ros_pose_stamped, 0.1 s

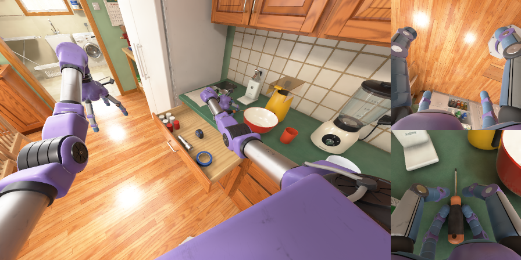R 735 -614 208, -7 -81 -59, -61 50 -62, 43, tips 0 -31 179, 32 0 179, 1 32 179, -32 0 180. L 779 202 374, -1 7 -100, -17 -98 -7, 195, tips 0 110 179, 110 0 179, 0 -110 179, -110 0 179. Camera 95 -32 791, 66 -28 -70, -39 -92 0
right_pose: {position: {x: 0.7354, y: -0.6141, z: 0.2081}, orientation: {x: 0.271, y: -0.849, z: 0.419, w: 0.174}}
right_gripper: {position: 0.0428}
right_thumb: {thumb_x: 0.0000, thumb_y: -0.0309, thumb_z: 0.1789}
right_index: {index_x: 0.0316, index_y: 0.0000, index_z: 0.1794}
right_middle: {middle_x: 0.0007, middle_y: 0.0316, middle_z: 0.1794}
right_ring: {ring_x: -0.0321, ring_y: -0.0004, ring_z: 0.1796}
left_pose: {position: {x: 0.7786, y: 0.2025, z: 0.3737}, orientation: {x: -0.996, y: 0.085, z: 0.007, w: 0.036}}
left_gripper: {position: 0.1954}
left_thumb: {thumb_x: 0.0000, thumb_y: 0.1098, thumb_z: 0.1788}
left_index: {index_x: 0.1099, index_y: 0.0000, index_z: 0.1788}
left_middle: {middle_x: 0.0000, middle_y: -0.1098, middle_z: 0.1788}
left_ring: {ring_x: -0.1099, ring_y: 0.0000, ring_z: 0.1788}

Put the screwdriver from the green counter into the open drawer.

right_pose: {position: {x: 0.7354, y: -0.6139, z: 0.2048}, orientation: {x: 0.271, y: -0.849, z: 0.419, w: 0.173}}
right_gripper: {position: 0.0202}
right_thumb: {thumb_x: 0.0000, thumb_y: -0.0188, thumb_z: 0.1790}
right_index: {index_x: 0.0186, index_y: 0.0000, index_z: 0.1789}
right_middle: {middle_x: 0.0002, middle_y: 0.0183, middle_z: 0.1790}
right_ring: {ring_x: -0.0277, ring_y: 0.0000, ring_z: 0.1791}
left_pose: {position: {x: 0.7786, y: 0.2025, z: 0.3738}, orientation: {x: -0.996, y: 0.085, z: 0.007, w: 0.036}}
